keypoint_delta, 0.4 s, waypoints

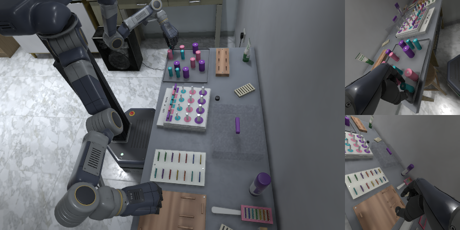R -145 634 139, 0 100 0, 95 0 31, 17, tips 15 24 124, 15 69 126, 6 44 74, -10 40 66, -21 39 60. L -111 821 1067, 0 100 0, -64 0 77, 10, tips 15 -29 124, 15 -64 126, 6 -43 74, -10 -40 66, -22 -39 59. Base. Camera 881, -10 82 56, 99 12 0

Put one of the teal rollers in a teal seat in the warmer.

R500500500505500501496500498t500500500i500500500m500500500r500500500l500500500 L499494500508500492495500508t500489497i502514496m500500498r500500498l501500498
